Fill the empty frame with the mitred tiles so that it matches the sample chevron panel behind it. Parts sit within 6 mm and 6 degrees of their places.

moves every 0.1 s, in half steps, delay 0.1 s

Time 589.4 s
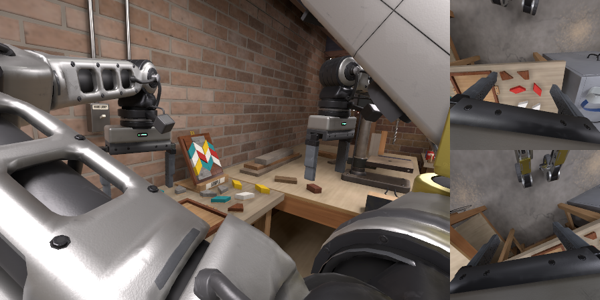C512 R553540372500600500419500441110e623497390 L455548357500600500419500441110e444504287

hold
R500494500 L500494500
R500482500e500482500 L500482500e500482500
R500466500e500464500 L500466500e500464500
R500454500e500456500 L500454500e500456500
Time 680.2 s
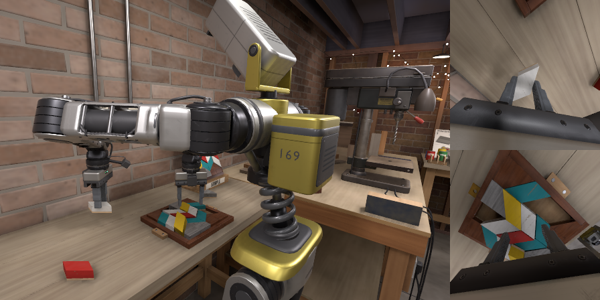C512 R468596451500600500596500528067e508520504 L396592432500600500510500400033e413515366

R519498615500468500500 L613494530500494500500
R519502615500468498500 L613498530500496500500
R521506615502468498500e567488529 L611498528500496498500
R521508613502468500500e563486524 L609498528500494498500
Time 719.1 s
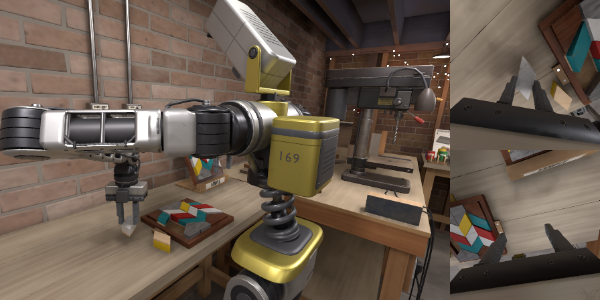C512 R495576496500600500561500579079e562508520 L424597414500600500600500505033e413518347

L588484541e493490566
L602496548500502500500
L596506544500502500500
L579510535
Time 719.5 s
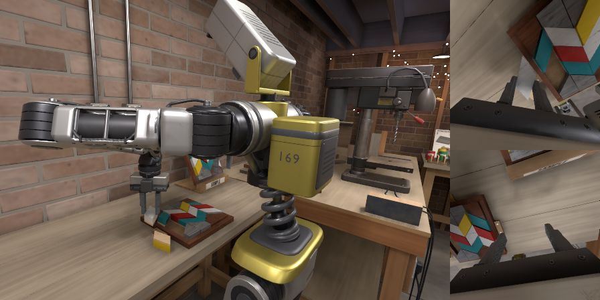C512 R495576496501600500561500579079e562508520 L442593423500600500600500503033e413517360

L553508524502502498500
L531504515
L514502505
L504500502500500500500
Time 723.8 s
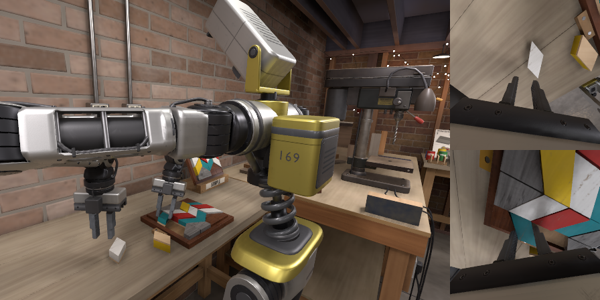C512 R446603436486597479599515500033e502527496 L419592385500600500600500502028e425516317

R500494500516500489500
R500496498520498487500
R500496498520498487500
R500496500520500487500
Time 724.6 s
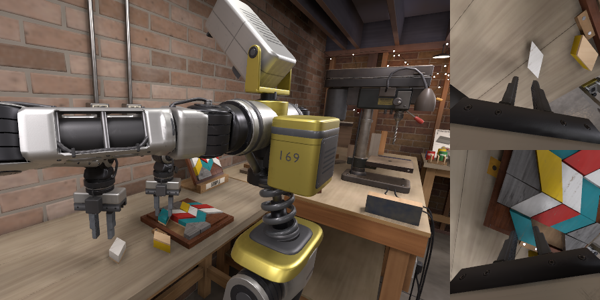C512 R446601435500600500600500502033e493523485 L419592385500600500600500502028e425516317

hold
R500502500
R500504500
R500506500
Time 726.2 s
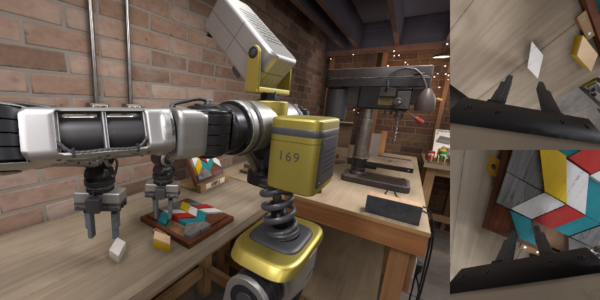C512 R445603436500600500600500502037e492524484 L419592385500600500600500502051e425516317

R506460508500498500540 L504502506
R521460525500492500540 L504502508500498500500
R538462545500484498540 L504502510
R553462566500476498513 L504502510500498500500
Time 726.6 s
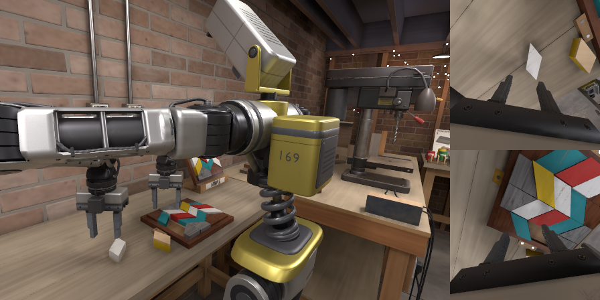C512 R450594441500600500600500509077e497517492 L420593387500600500600500504051e424516318

R563462578500472500500e569462575 L504504510500496500500
R569464583500472500500e581462575 L504504510
R569468585500470498500e587468567 L504504510500498500500
R569470583500470498500 L506504510500496500500
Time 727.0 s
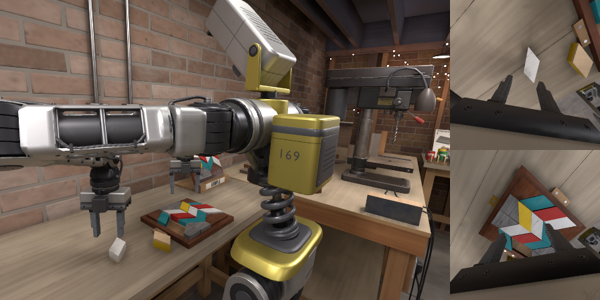C512 R463587457499600500596501527080e509511504 L421594389500600500600500506051e423516320

R569472583500470498500 L506502510
R569476585500470498500 L504504510500498500500
R569480585500470500500 L504506510500498500500
R569482585500470500500 L504506510500496500500
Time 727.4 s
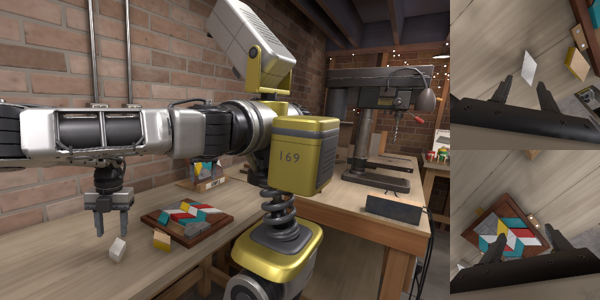C512 R478581475500600500587500549080e531507516 L422595391500600500600500508051e422517322

R567484581502470498500e607494518 L504506510
R559486570502474498500e592494508 L504512508
R546490558500480498500e572498501 L504520506500498500500
R532494539500486498500 L502518504
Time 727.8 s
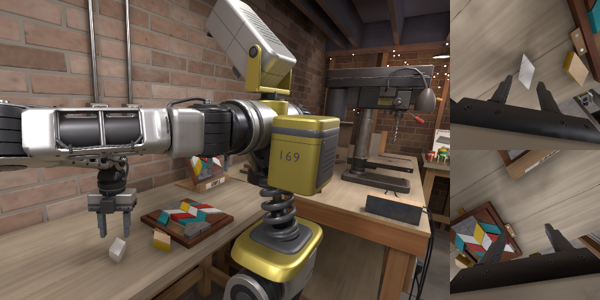C512 R493577493500600499574500567080e558506520 L424598393500600500599500510051e420518326

R517496523500492500500 L500510502
R508498510
hold
hold
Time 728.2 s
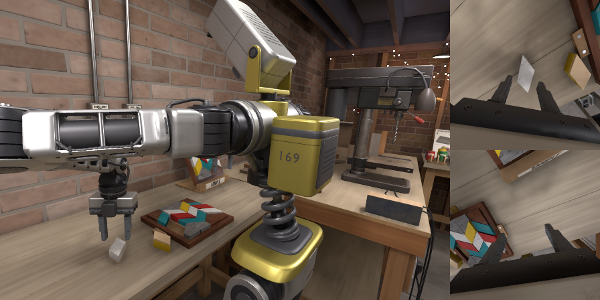C512 R495576496500600499572501569080e562507520 L424599393500600500599500510051e420518326

hold
L500512500
L500524500
L500528500500498500500
L500526500
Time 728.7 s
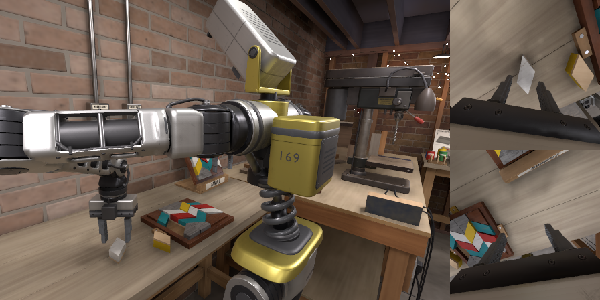C512 R495576496500600499572500569080e562507520 L424602393500600500599500510051e420519327

L500518500
L500510500500500502478
hold
hold
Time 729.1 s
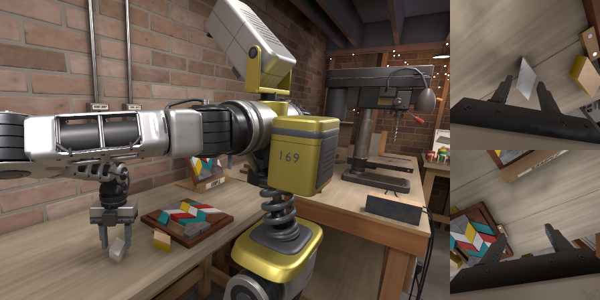C512 R495576496500600499572500569080e562507520 L424606393500600500599500511035e419521328

hold
L500498500
L500486500500500500495
L500470500
L502456502
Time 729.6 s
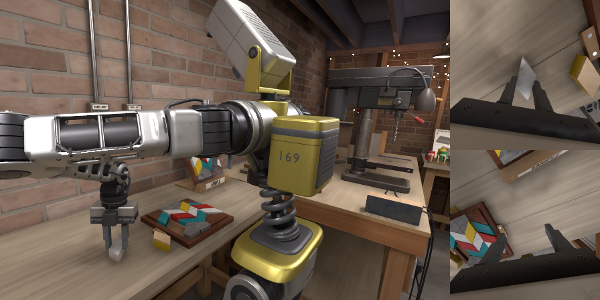C512 R495577496500600499572500569080e562507520 L424605393500600500599500511033e419520328

L506448508
L523456527500502498500e489480520
L544470548500504498500
L561484570500506500500
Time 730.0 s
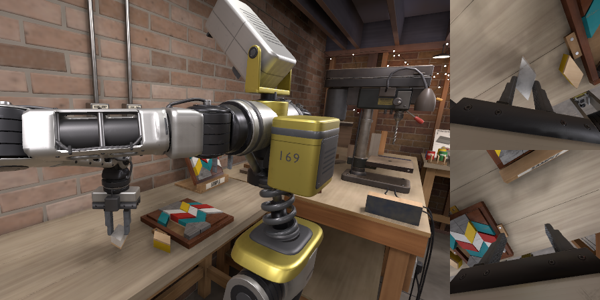C512 R495576496500600500572500569080e562507520 L426595396500600500599500511033e419517328

L575492585500506500500
L580498589500506500500
L578502587500508500500
L569508575e498508612
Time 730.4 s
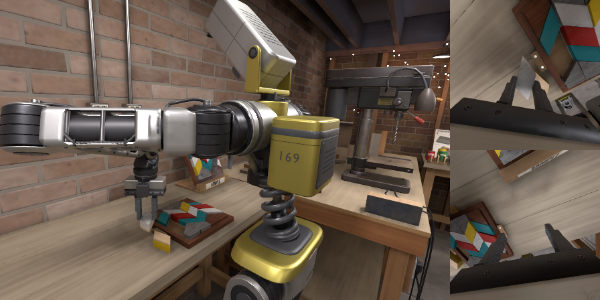C512 R495576496500600500572500569080e562507520 L441592413500600500600500506033e413517350

L557512562502504500500
L538510541
L521504523502502498500
L508500512
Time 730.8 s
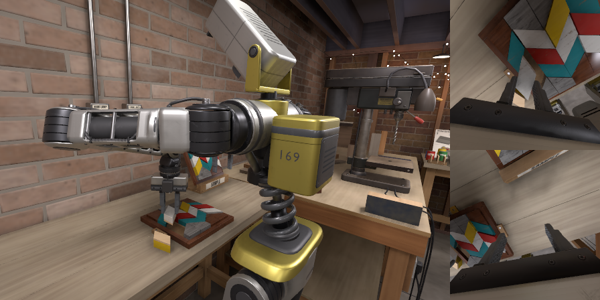C512 R495577496500600499572500569080e562507520 L454594427499600500600501503033e414520371

hold
hold
hold
L500508498
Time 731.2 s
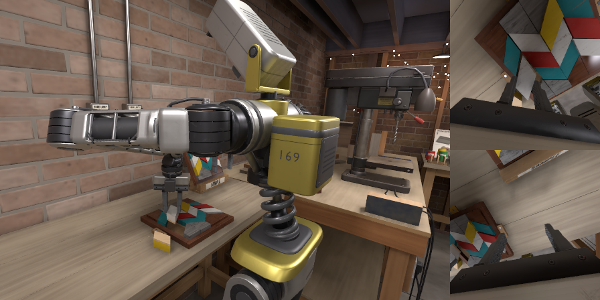C512 R495576496500600499572500569080e562507520 L455594428500600500600500502033e414520372

L500518498
L498522500
L498522502
L500518502498500502500
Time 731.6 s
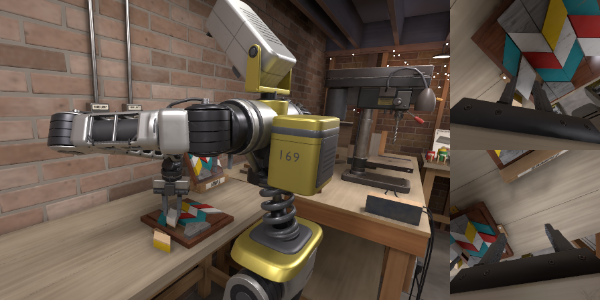C512 R495576496500600499572500569080e562507520 L455598428500600500600500502033e414522372

L500512504
L500506504500500500500
L500504500
hold
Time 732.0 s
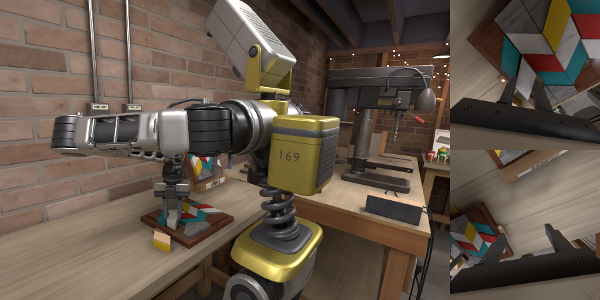C512 R495576496500600499572500569080e562507520 L455601429500600500600500502033e415524373

L500500500
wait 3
L500502502
L500506502
L500508500
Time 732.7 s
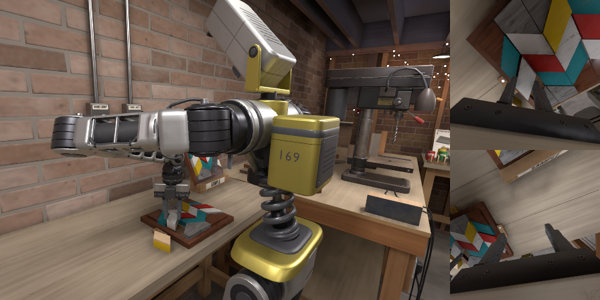C512 R495576496500600499572501569080e562507520 L455601429500600500600500502033e415524374

L500510500
L498510500
L496510500
L496508500
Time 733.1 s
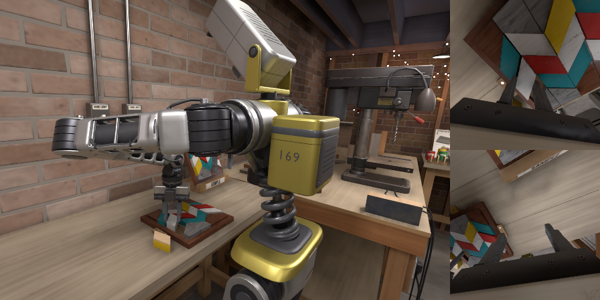C512 R495576496500600499572500569080e562507520 L454603429500600500600500502033e415525374

L496506500
L498504500500500500510
L498502500500500500504
L500498500
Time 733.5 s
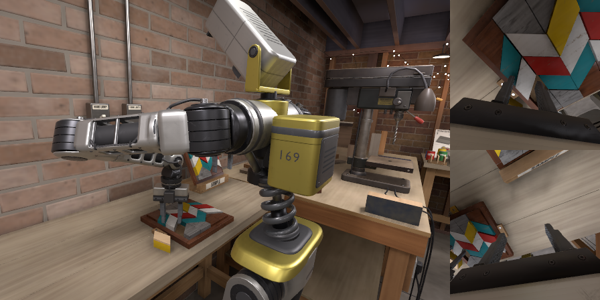C512 R495576496500600499572501569080e562507520 L454604429500600500600500502043e415526373

L500488500
L500478500
L498470500500498500500
L498464496496496500510
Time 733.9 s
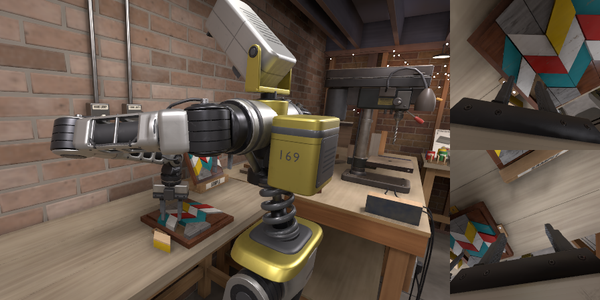C512 R495576496500600499572501569080e562507520 L454601429500600500600500502043e415525373

L494470490488488498512
L489482482478478497500
L483490475470466495500
L481494469464460493500e500494508
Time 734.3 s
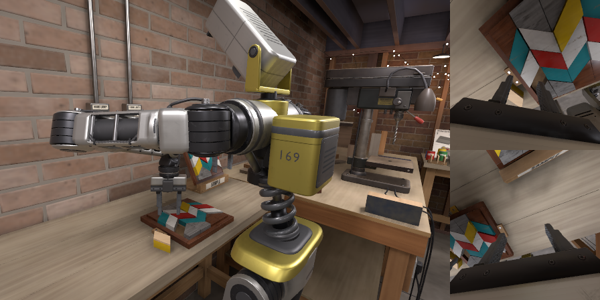C512 R495576496500600499572500569080e562507520 L452596426502599488599500515049e414521373

L481494467462458490500e500498504
R500500500 L483494469463456485500e500506498
L483496469465456481500e500512494
L483496471465458479500
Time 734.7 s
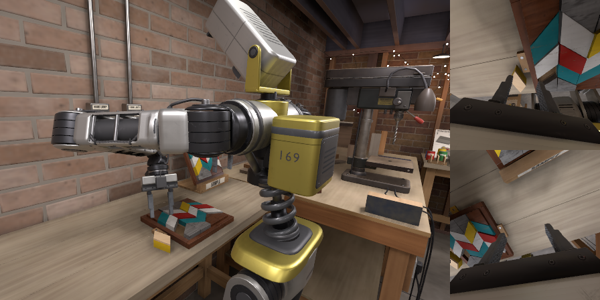C512 R495577496500600499572501569080e562507520 L447594418523590462586499551049e414522374

L485494473467458477500
L487496473469456473500
L485496475473456471500
L485498479475458471500
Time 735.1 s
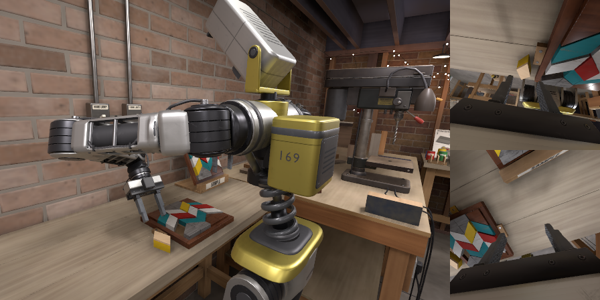C512 R495577496500600499572501569080e562507520 L444593413550574455568499574049e414525371

L487498482481464473500
L489500486485472477500
L494500490491480484500
L498500494496488492500
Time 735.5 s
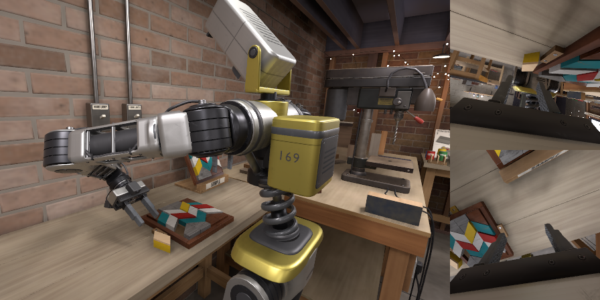C512 R495577496500600499572501569080e562507520 L442593409573557462547499588049e415531367

L498498498498496496500
hold
hold
hold
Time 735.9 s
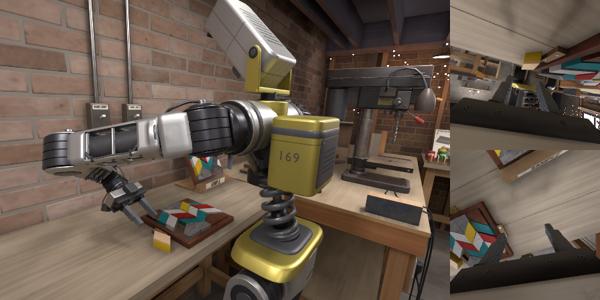C512 R495577496500600499572501569080e562507520 L441593409576554463544499590049e415532366

B501500500
B509500500
B520500500
B525500500
B518500500
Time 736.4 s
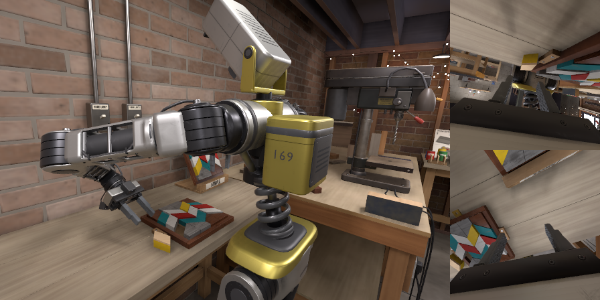C512 R491576500500600500572501569080e559507522 L437593412576554463544499590049e411532368

hold
hold
hold
hold
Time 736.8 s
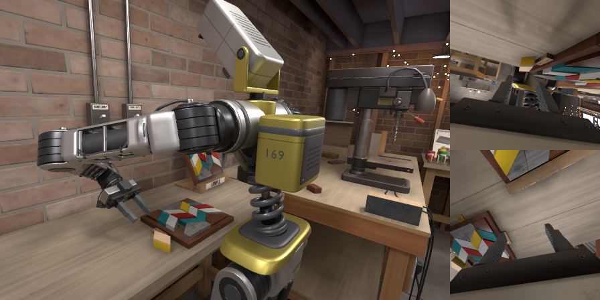C512 R489576501500600500572500569080e555507525 L435593414576554463544499590049e408532371

hold
hold
L531522485
L559544470500502500500
